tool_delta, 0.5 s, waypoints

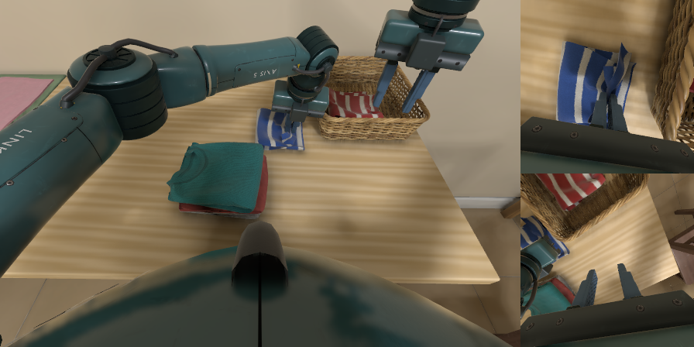R 220 244 344, 0 100 -1, 94 0 -34, 36. L 75 400 458, -8 97 22, 99 10 -9, 5. Base. Head 0 52. Camera 425, 0 79 62, 100 0 0

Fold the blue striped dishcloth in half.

R500500500 L499501502499505499510 E501500
